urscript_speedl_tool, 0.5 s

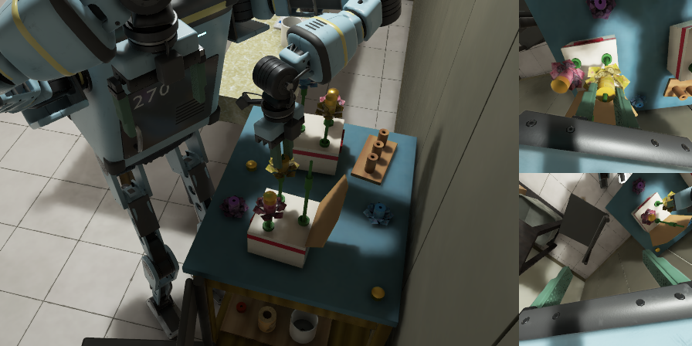R -133 496 571, 0 100 0, 77 0 64, 110. L 63 817 781, 11 99 -10, 66 0 75, 27. Base. Camera 1055, 1 74 67, 100 -1 0

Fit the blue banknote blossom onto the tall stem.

speedl(in_tool([0.000, 0.000, 0.000, 0.00, 0.00, 0.00]), a=5) # right
rq_move(0) # right
speedl(in_tool([0.000, 0.000, 0.001, 0.00, 0.00, 0.00]), a=5) # left
rq_move(146) # left
set_base([0.000, 0.000, 0.000])
